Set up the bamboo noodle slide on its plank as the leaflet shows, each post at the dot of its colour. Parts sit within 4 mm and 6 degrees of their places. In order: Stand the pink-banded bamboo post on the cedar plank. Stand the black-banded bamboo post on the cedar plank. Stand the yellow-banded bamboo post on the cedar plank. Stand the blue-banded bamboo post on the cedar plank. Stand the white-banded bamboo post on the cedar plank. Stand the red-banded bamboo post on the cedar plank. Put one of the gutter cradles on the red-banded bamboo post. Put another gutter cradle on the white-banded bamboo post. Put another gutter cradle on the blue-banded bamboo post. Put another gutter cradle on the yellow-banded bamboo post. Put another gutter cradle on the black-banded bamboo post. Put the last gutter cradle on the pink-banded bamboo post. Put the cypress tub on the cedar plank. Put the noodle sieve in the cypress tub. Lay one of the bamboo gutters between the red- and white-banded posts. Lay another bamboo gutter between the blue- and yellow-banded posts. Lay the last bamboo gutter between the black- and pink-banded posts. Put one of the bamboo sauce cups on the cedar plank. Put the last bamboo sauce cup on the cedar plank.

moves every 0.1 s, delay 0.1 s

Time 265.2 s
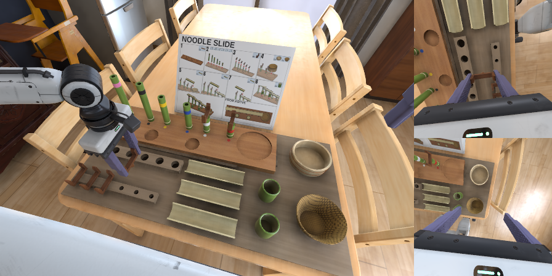C551 R589554294500600500597500475128e625505231 L446616322499600499474499403065e381528291 E514552

L529478538
L530479538
L530479538
L530480537e536490523
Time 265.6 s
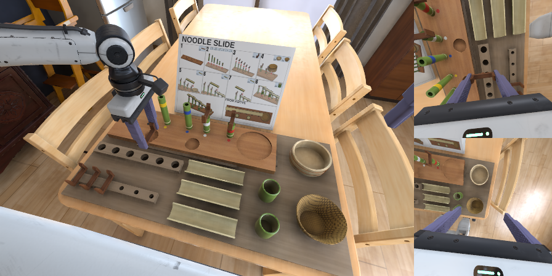C551 R589554294500600500597500475128e625505231 L459606339500600500474499403065e395524303 E514552

L529481538e536490520
L529481539e537493518
L530482538e541494517
L530485538
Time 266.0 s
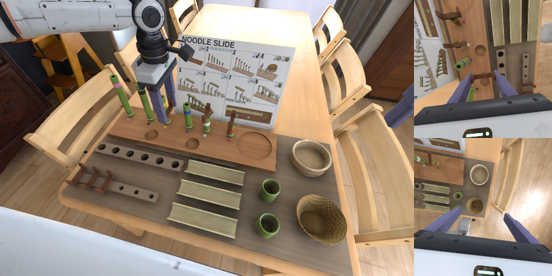C551 R589554294500600500597500476128e625505231 L473598355500600499474499403065e413521312 E514552

L527490535
L521497528
L512505516
L503511506
